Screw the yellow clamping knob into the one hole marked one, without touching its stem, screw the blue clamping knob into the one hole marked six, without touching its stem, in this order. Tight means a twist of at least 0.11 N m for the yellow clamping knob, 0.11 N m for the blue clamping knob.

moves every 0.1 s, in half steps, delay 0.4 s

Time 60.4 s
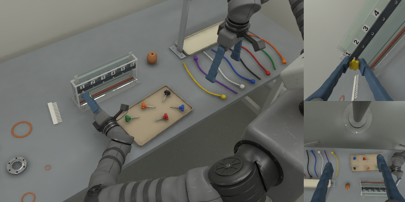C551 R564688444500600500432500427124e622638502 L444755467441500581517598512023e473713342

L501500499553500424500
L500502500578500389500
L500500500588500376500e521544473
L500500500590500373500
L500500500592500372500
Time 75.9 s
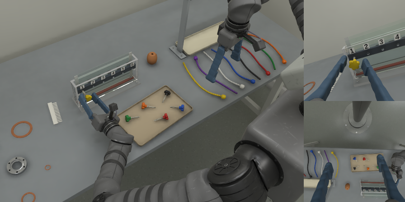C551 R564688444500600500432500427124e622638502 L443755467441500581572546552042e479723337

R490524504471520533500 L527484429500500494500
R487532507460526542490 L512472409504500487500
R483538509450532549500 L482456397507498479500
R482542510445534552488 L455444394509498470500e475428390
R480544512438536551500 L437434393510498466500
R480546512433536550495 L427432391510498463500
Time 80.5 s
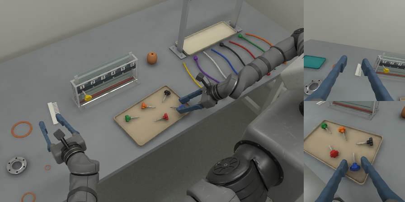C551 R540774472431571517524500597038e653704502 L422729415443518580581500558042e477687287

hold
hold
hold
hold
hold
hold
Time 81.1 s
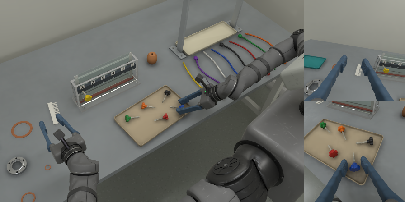C551 R540774472431571517524500597029e653704502 L422729415443518580581500558042e477687287

R500476500
R496450502500502500500
R479424510506510500500
R455416524513520498500
R425430539521534498500
R398450552528546496500
R381466561534554496500
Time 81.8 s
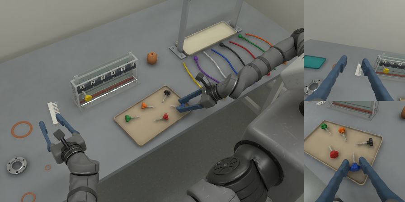C551 R539768473431570518525499597028e652702503 L422728415443518580581500558042e477687287

R374474562538558498500
R376476561538558498500
R381478558537556499500
R394480554531550499500e347524417
R412486549525540499500
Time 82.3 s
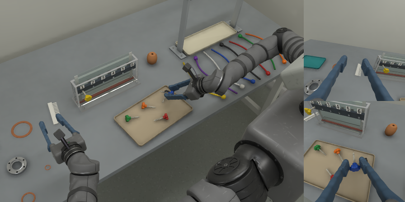C551 R522758481441567545549484586028e623707500 L422729415442518580581500558042e477687287

R435492545517526500500
R454498539
R472500529504504501500
hold
R494502506501500501500
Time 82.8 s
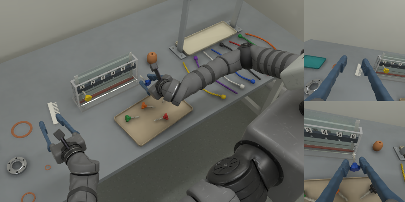C551 R500754493464554576574467559028e593712485 L422729415442518580581500558042e477687287

hold
hold
hold
hold
hold
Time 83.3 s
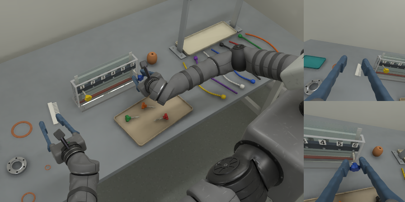C551 R495754497466551579576466555028e591711483 L422729415443518580581500558042e477687287

R500502503
R500502506501500499500
R499502510
R497500509
hold
R496500504
R497500503
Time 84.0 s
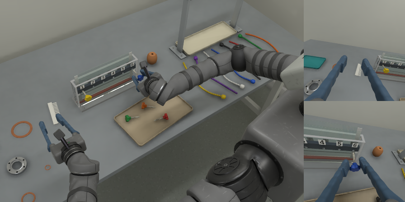C551 R495754498466551579576466555028e591711483 L422729415443518580581500558042e477687287

hold
hold
R500498500497500503500
R500498503492500512500
R500500503484500523500
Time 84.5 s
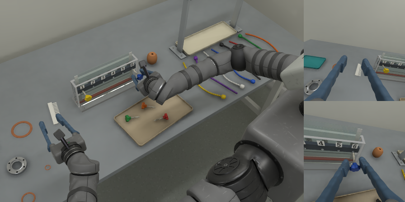C551 R494754499467551579576465555028e590710483 L422729415443518580581500558042e477687287

R500500506478500532500
R500500503474500536500
R500500503473500537500
R500500503473500537500
R500500503474500539500
R500500503475498537500
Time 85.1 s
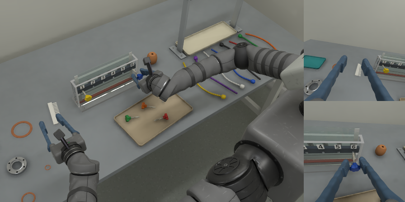C551 R494754499459554574580483557028e596710487 L422729415443517580581500558042e477687287

R500500503482498527500
R500500500
hold
hold
hold
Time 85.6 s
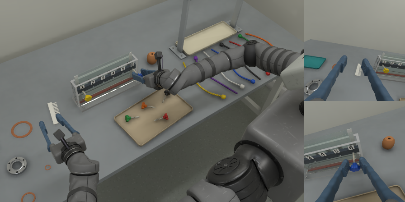C551 R494754500445554564581514558028e606712492 L422728415443517580581500558042e477687287

R503500497
R507500493
hold
hold
hold
hold
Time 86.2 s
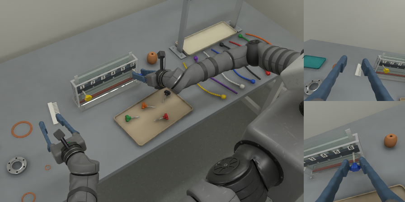C551 R494754499443554562580517558028e607712493 L422729415443518580581500558042e477687287

R501500496503500494500
R503500491507500490500
R503500491511500483500
R501500496515502478500
R500500497519502471500
R499500499523502467500
R499500499525500465500
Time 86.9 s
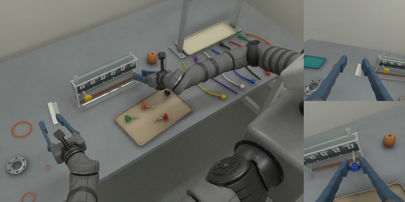C551 R495754498446554564580512558028e606712492 L422729415443518580581500558042e477687287

R497500500525500465500
R497500500522500468500
R496498499521500473500
R499498499516502477500
R500498500514502483500
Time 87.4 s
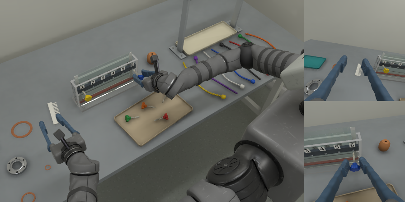C551 R495754498457554572581488558028e597712487 L422729415443518580581500558042e477687287

hold
hold
hold
hold
R499500501500498500500
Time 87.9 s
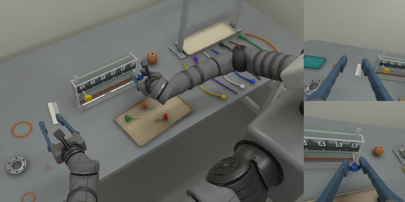C551 R495754498467551579577466554028e591712483 L422729415443518580581500558042e477687287

R497500503
R497500506
R497500506500498500500
R497502506
R496502504
hold
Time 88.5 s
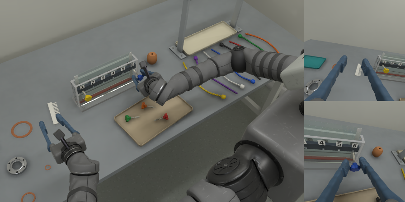C551 R495754498466551579576466555028e591712483 L422729415443518580581500558042e477687287

hold
R500500500
hold
R500500503494500506500
R499500504488500516500
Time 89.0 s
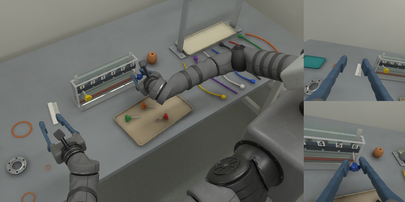C551 R494754499466551579576466555028e591711483 L422729415443518580581500558042e477687287

R500500503479500527500
R500500503475500535500
R500498503473500537500
R500498503473500537500
R500498503474500539500
R500500503474500539500
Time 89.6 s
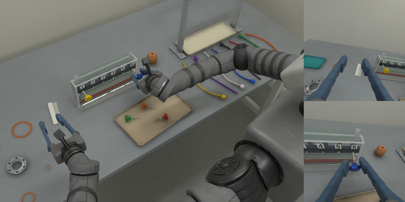C551 R494754499460553574579480557028e595711486 L422728415443517580581500558042e477687287

R500500503478500532500
hold
hold
hold
hold
